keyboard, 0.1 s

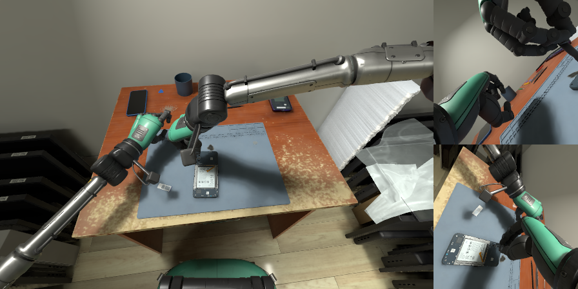R -65 408 288, 22 97 13, -93 18 31, 0, tips 15 36 125, 21 47 122, 4 52 123, -9 33 67, -19 34 62. L -161 436 407, 24 63 74, -37 76 -53, 11, tips 17 -29 106, 18 -65 108, 7 -44 74, -10 -40 66, -21 -39 60. Base. Head 0 44. Camera 1257, 0 80 60, 100 0 0

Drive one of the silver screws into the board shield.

R> d1 q10
